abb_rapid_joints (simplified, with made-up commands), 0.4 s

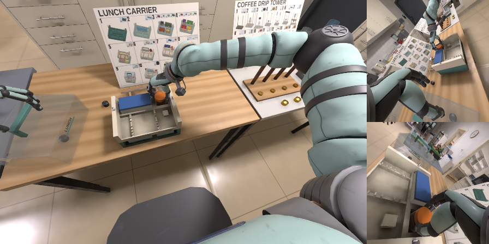R joints 96 57 -87 104 93 -44 26, 537 -57 99, 0 1 -100, 54 84 1, 37, tips 13 14 104, 18 63 105, 4 65 105. L joints 136 106 -123 124 126 -50 -1, 449 282 213, 0 0 -100, -67 74 0, 61, tips 13 -3 104, 18 -76 105, 3 -76 106. Torso joints 170. Base. Camera 181 -22 508, 47 -19 -86, -28 -96 6
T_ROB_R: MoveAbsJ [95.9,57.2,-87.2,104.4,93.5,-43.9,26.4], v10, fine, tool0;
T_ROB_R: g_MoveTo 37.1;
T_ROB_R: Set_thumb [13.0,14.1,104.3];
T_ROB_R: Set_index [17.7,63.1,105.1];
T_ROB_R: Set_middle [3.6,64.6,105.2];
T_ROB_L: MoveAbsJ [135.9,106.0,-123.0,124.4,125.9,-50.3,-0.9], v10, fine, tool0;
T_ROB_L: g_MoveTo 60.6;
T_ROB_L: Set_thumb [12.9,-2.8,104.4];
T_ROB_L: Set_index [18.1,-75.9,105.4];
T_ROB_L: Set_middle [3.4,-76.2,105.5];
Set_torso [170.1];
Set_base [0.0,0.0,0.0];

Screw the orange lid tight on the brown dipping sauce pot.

T_ROB_R: MoveAbsJ [96.7,56.2,-89.0,108.2,77.8,-49.5,56.0], v40, fine, tool0;
T_ROB_R: g_MoveTo 21.4;
T_ROB_R: Set_thumb [15.1,38.5,98.2];
T_ROB_R: Set_index [16.8,48.1,102.0];
T_ROB_R: Set_middle [3.5,54.6,103.2];
T_ROB_L: MoveAbsJ [135.8,105.8,-123.1,124.2,126.0,-50.1,-1.0], v10, fine, tool0;
T_ROB_L: g_MoveTo 60.5;
T_ROB_L: Set_thumb [12.9,-3.2,104.5];
T_ROB_L: Set_index [18.1,-76.2,105.4];
T_ROB_L: Set_middle [3.4,-76.4,105.5];
Set_base [-0.1,0.0,0.0];
